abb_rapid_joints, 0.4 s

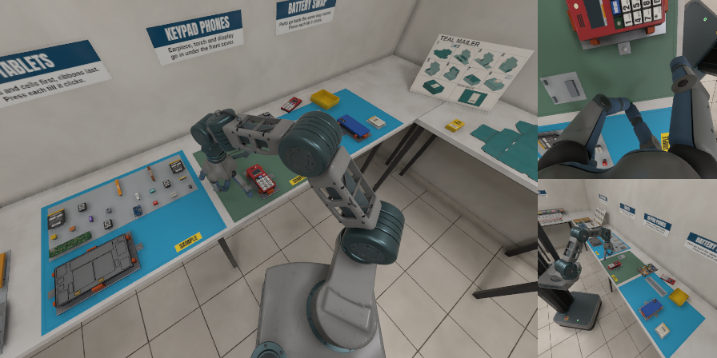R joints 18 -84 39 76 0 65 -99, 414 373 76, 0 0 -100, -96 27 0, 0, tips 0 -7 157, 98 0 156, 0 7 158, -103 0 153. Torso joints 580. Base. Camera 13 171 693, 59 6 -81, 11 -99 0
MoveAbsJ [18.4,-83.6,38.7,75.8,0.1,65.2,-99.3], vmax, fine, tool0;
g_MoveTo 0.0;
Set_thumb [0.0,-7.1,157.2];
Set_index [97.8,0.0,156.1];
Set_middle [0.0,7.4,157.5];
Set_ring [-102.9,0.0,153.3];
Set_torso [580.1];
Set_base [0.0,0.0,0.0];

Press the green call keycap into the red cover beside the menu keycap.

MoveAbsJ [24.7,-82.3,36.1,80.3,-0.1,63.4,-89.5], vmax, fine, tool0;
Set_thumb [0.0,12.4,144.6];
Set_index [97.7,0.0,155.1];
Set_middle [0.0,-22.2,135.9];
Set_ring [-99.3,0.0,155.2];
